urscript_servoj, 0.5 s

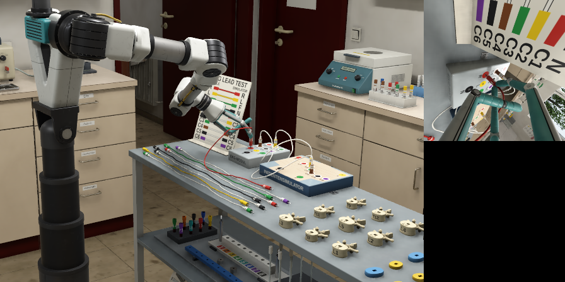R joints 81 11 -123 85 33 -81 125, 732 -71 84, 68 -39 -62, 57 -24 79, 34, tips 0 53 154, 8 6 198, -6 4 196. Torso joints 486. Base. Camera -838 -1829 763, 60 75 -28, 79 -62 2
servoj([1.4055, 0.1960, -2.1548, 1.4780, 0.5756, -1.4172, 2.1769])
rq_move(206)
set_thumb([0.000, 0.053, 0.154])
set_index([0.008, 0.006, 0.198])
set_middle([-0.006, 0.004, 0.196])
set_torso([0.486])
set_base([0.000, 0.000, 0.0000])

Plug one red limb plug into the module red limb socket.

servoj([1.3808, 0.1924, -2.1527, 1.4596, 0.5567, -1.4101, 2.1788])
rq_move(210)
set_index([-0.005, 0.003, 0.193])
set_middle([0.006, 0.002, 0.192])
set_base([0.000, 0.000, 0.0002])
